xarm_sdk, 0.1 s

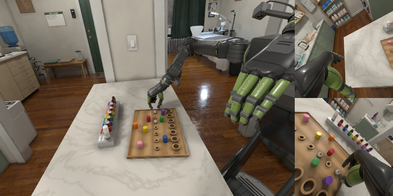R 430 -377 54, 4 -1 -100, 98 -22 4, 12, tips 15 28 124, 15 66 125, 6 43 74, -10 40 66, -22 39 59. L 448 128 335, 0 0 -100, -100 0 0, 96, tips 15 12 123, 21 -106 124, 4 -106 125, -13 -107 122, -28 -104 102. Base. Camera 746 290 511, -33 -81 -48, -91 41 -6
right.set_servo_cartesian([429.9, -376.7, 53.6, 177.6, 0.2, 77.4])
right.set_gripper_position(106)
right.move_thumb(14.7, 27.8, 124.3)
right.move_index(14.9, 66.5, 125.3)
right.move_middle(6.0, 43.1, 74.2)
right.move_ring(-9.8, 39.9, 65.8)
right.move_little(-21.5, 38.6, 59.1)
left.set_servo_cartesian([448.3, 128.2, 335.0, 179.8, 0.1, -90.0])
left.set_gripper_position(850)
left.move_thumb(15.0, 12.0, 123.1)
left.move_index(21.1, -105.6, 124.2)
left.move_middle(4.0, -106.2, 125.3)
left.move_ring(-12.5, -106.9, 121.5)
left.move_little(-28.1, -104.4, 102.2)
base.move(0.0, 0.0, 0.0)

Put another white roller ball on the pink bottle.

right.set_servo_cartesian([430.4, -376.7, 45.2, 177.6, 0.2, 77.4])
right.set_gripper_position(109)
right.move_thumb(14.8, 27.6, 124.3)
right.move_index(15.2, 65.7, 125.2)
right.move_middle(5.7, 43.4, 73.7)
right.move_ring(-9.8, 39.9, 65.7)
right.move_little(-21.2, 38.6, 58.8)
left.set_servo_cartesian([447.7, 128.3, 335.4, 179.8, 0.0, -90.0])
base.move(-0.1, -0.1, 0.0)
